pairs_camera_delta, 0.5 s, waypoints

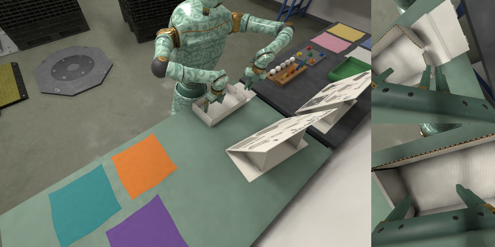R 166 -105 1004, -1 56 83, 80 -50 34, 110. L 376 -216 1023, -14 62 77, 98 17 5, 13. Base. Camera 818, 0 -57 -82

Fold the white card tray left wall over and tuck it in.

R: position x=+1 y=+7 z=+10 rotation rx=+0.2 ry=+0.5 rz=+0.8 | L: position x=+24 y=-30 z=+21 rotation rx=-0.2 ry=-13.2 rz=-12.0 grip=-4 | base forward=+0 left=+1 turn_left=+0.0
